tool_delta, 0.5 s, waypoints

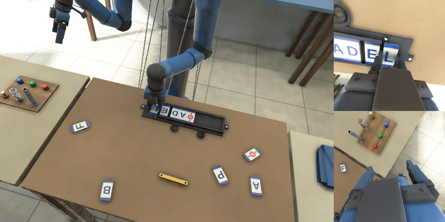R -469 628 890, -39 88 -27, -43 8 90, 94. L -7 824 640, 0 100 0, -97 0 25, 36. Base. Camera 843, 5 80 60, 100 -6 0

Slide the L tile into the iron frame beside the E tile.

R500500500500500500500 L499463501500500500490 B500500500
